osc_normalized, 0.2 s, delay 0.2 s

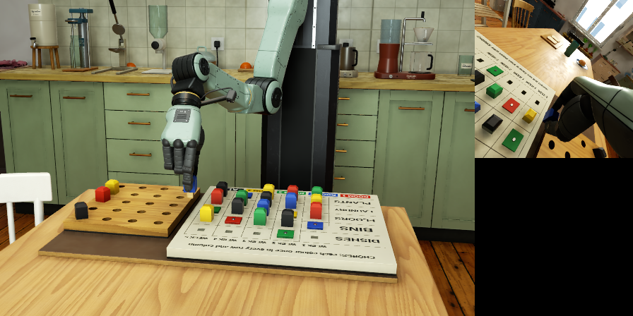R 694 -129 121, 0 1 -100, 99 12 0, 9, tips 19 36 148, 21 75 150, 8 54 75, -13 52 67. Camera 1775 248 463, -94 -23 -25, -24 97 1

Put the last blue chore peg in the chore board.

[0.111, 0.078, -0.133, 0.001, 0.002, -0.037, 1.00, 0.000, 0.000, 0.000, 0.000, 0.000, 0.000, 0.000, 0.000, 0.000, 0.000, 0.000, 0.000]
